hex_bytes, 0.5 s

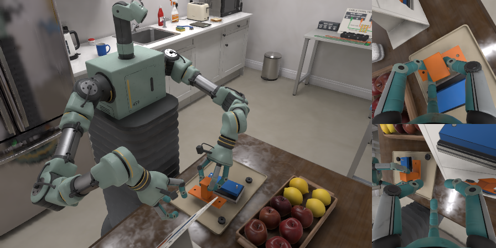R -37 639 556, 53 81 24, -74 58 -34, 50, tips 0 -33 147, 28 16 147, -29 16 147. L 76 701 681, -36 82 -44, -77 0 63, 24, tips 0 27 146, 13 -11 142, -9 -12 143. Base. Camera 798, 0 55 84, 100 1 0

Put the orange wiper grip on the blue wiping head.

7FE7FC802800800800A618008008008008008008008008005BD7395298E08016C7F0680080080080381A7FF7DF827803800800800
